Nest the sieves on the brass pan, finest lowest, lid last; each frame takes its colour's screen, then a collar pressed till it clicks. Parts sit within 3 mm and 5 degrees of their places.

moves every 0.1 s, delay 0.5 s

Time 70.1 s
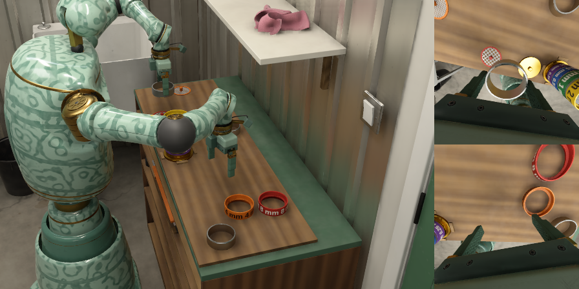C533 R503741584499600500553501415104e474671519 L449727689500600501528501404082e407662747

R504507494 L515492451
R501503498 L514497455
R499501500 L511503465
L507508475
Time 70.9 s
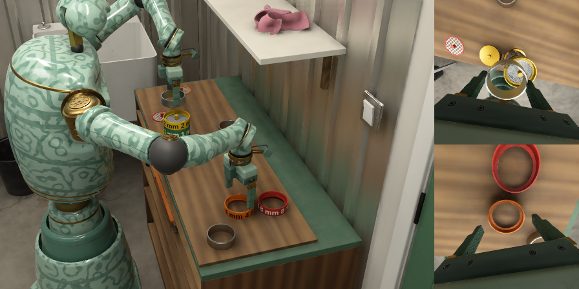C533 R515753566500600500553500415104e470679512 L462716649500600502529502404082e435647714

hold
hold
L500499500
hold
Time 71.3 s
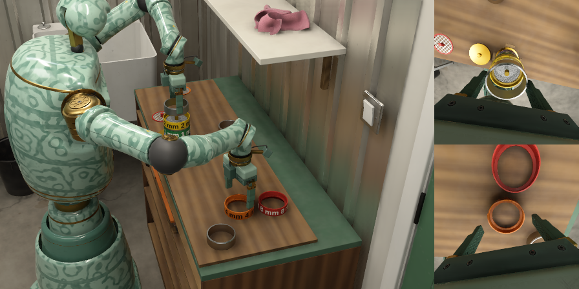C533 R515753565500600500553500415104e470679512 L464719642500600501529501404082e439649708

L499500500
L499506500
L500513500
L500514500
L500512500
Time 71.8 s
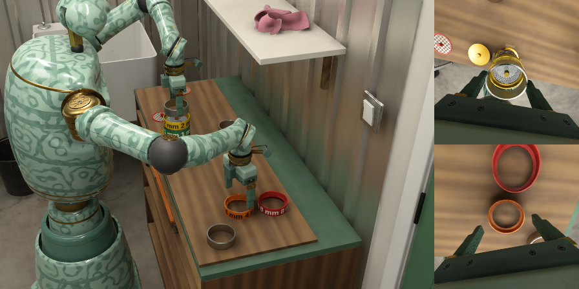C533 R515753566500600500553500415104e470679512 L464720642500600501529501404082e439649708

L499508500
L499505500499500500510
L499502499499500500507
L500502500
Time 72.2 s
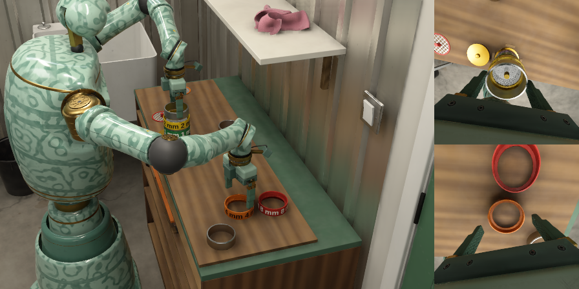C533 R515753566500600500553500415104e470679512 L464724642500600501529501404082e440651708

L500500500
R500501500 L500497500
R500508501 L499488500
R500517501 L499482500
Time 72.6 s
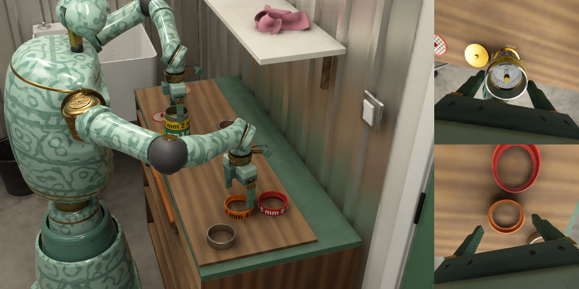C533 R515753566500600500553500415104e470679512 L464727642500600500529500404090e441653708

R500523500 L499485500
R500523500 L499494500500500500482
R500517500 L500501500
R499509500 L500504500
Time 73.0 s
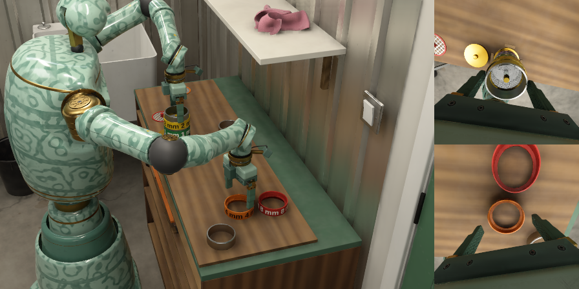C533 R515753566500600500553500415104e470679512 L464727642500600500529500404089e441653708

R499503500 L499508500
L499510500
R500500500 L499510500
L499510500
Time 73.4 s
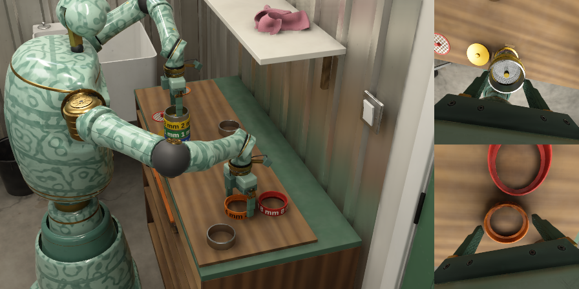C533 R515763566500600500553500415104e471683514 L464722642500600500529500404071e440650708

hold
hold
hold
hold
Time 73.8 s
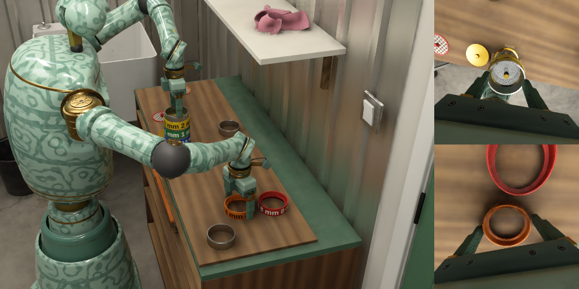C533 R515764566500600500553500415104e471684514 L464723642501600500529500404071e440651708

R501500500
hold
R501500500
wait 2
R501499500500500500474 L499502501
L499494505
R500498500 L499489519
R499495501 L498486535500500500460
R499488501 L497492548
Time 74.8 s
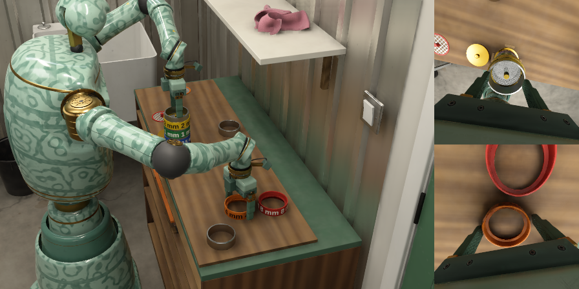C533 R515764566500600500553500415104e471684514 L464723642501600500529500404071e440651708

R498481502 L498499554
R494473509 L498505556
R488467518e502482504 L497509557
R481466529 L497513556
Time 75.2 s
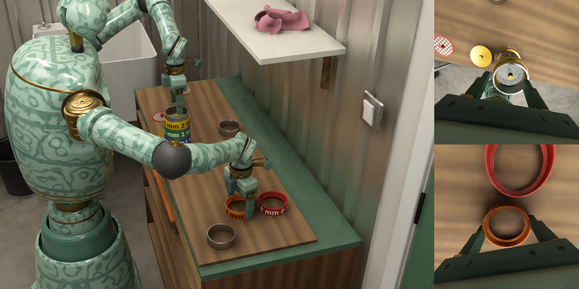C533 R516764566500600500553500415088e471684514 L464720647500600500529500404066e438650711

R476468537 L498516555
R473471541 L498517555
R472472542 L498518555
R471472542 L497518554501499500500
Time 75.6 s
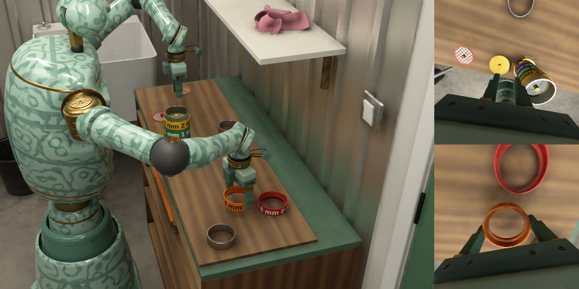C533 R514755568501600501553500415088e471681513 L464720669500600499528499404031e427652728

R471472542 L497518554
R472472542 L497518554
R472472542 L497518554501500500500
R472472542 L498518553
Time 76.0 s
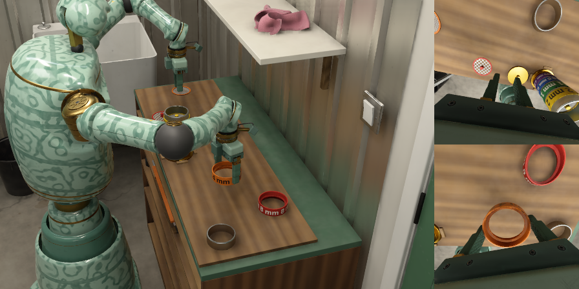C533 R504742583501600500553500415088e473673518 L463727691500600499528499404031e415661742

R472473542 L498518553
R472473542 L497518553
R471474542 L497517554501500500500
R471476543 L497517553
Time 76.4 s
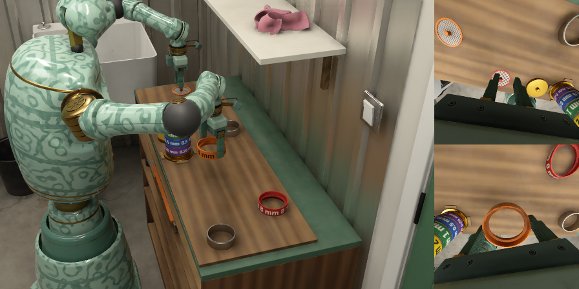C533 R494732598500600499553499415088e478664529 L462733711500600499529499404031e402669750

R471481544 L498517551
R472488542 L498516546
R474496538 L499514538
R480503529 L500512526
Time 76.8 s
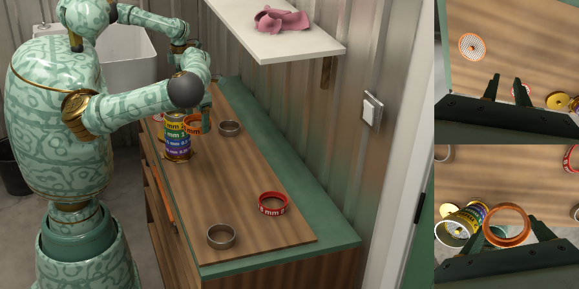C533 R482721615500600499553499415088e480653544 L462741733500600499529499404031e393676754

R486508520501500500500 L500510516501500500500
R493509510 L500506507
R497508503 L500503502
R499505499 L500501499
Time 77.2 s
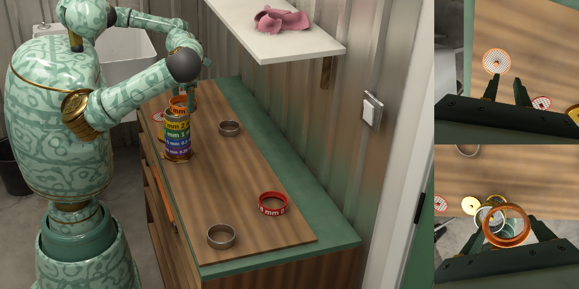C533 R469713635500600499553499415088e478645563 L461749756500600499529499404031e390680755

hold
R500500500
R500500500
hold
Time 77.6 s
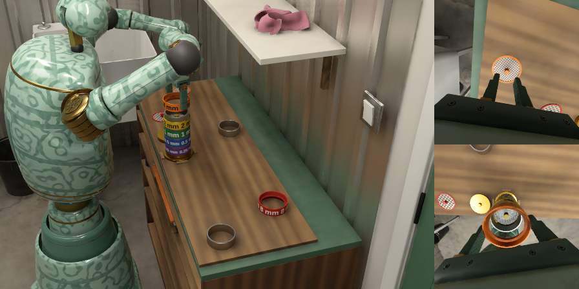C533 R464716642500600499553500415088e477644573 L461753762500600500529500404031e390682755

L500499500
hold
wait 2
R498500499
hold
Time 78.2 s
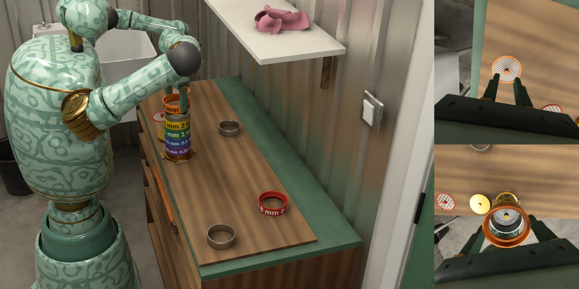C533 R464717642500600500553500415088e477645573 L461753762500600500529500404031e391682755

hold
R500499500
hold
R500503500 L500505499
R499509500 L499513499
R499512500 L499521500
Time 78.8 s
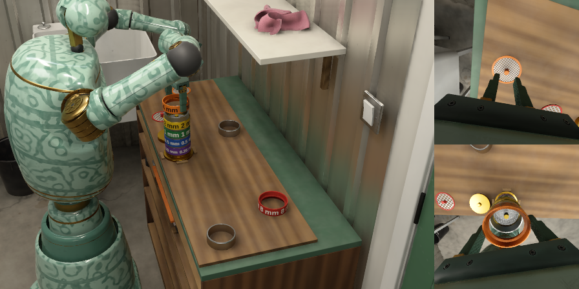C533 R464717642500600500553500415088e477645573 L461753762500600500529500404031e391682755

R499512500 L499524500
R499511500 L500520499
R499510499 L500513499
R499507499 L499506500
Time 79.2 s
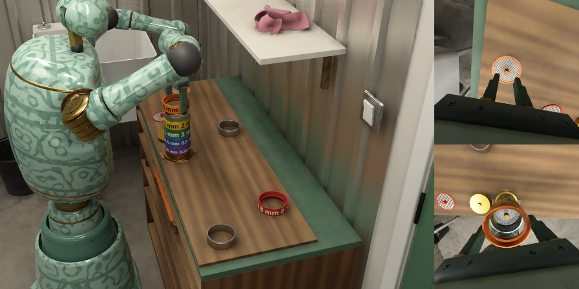C533 R464718642500600500553500415088e477645573 L461754762500600500529500404031e391683755

hold
L499500500
hold
hold
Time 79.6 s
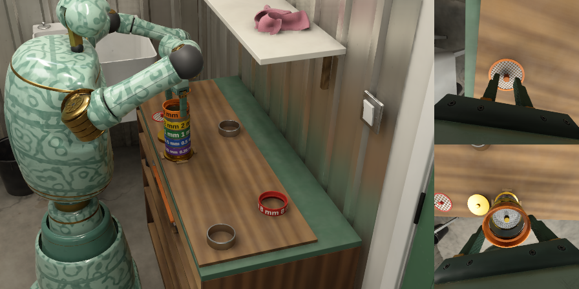C533 R464723642500600499553500415088e479648574 L461763762500600500529500404031e392686755

R500500500500500500521 L500499500500500500469
L500498500
R500499500 L500497500
R499496499 L500496499
R499486499 L499490499
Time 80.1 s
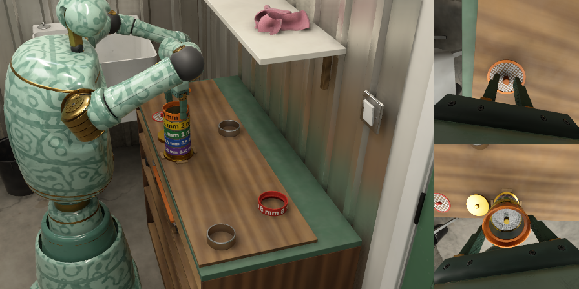C533 R464724642500600499553500415088e479649575 L461764762500600500529500404031e393687755

R501477497 L500482498
R509473488 L500473489
R517476477500500500495 L501468476
R526485465 L502468462e498484500
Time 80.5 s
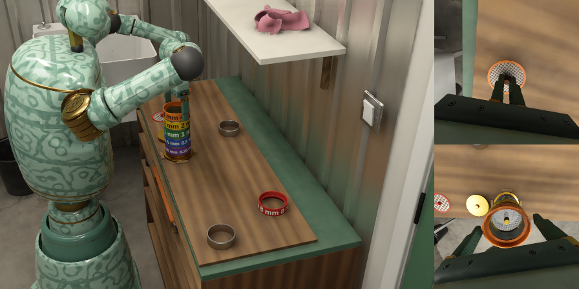C533 R464725642500600499553500415109e479649575 L461764762500600500529500404012e393686755

R532495457 L502471452
R535505454 L502473447
R535512454 L502475446
R535518456 L502476445499500500500
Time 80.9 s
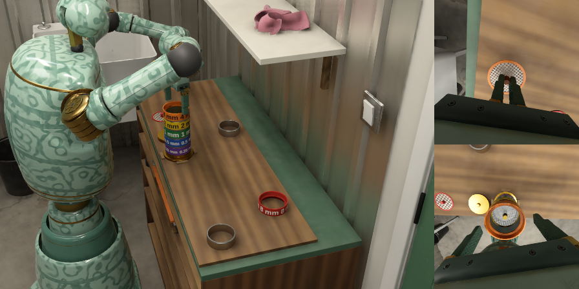C533 R465717641500600499553500415109e477645571 L461757760500600500529500404012e391684755

R534523458 L502476445
R535526460 L502475445
R537526461 L502475445
R539526464 L502476445
